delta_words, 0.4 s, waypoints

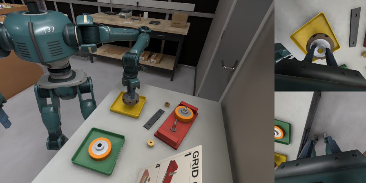R -436 377 283, -1 100 0, -97 -1 -25, 51. L -15 486 594, 1 100 1, 44 0 -90, 36. Base. Camera 583, 3 61 79, 100 -4 0

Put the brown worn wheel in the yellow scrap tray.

R away 1 tipaway 0 L left 1 down 5 away 1 tipaway 0 close 36 B500500500
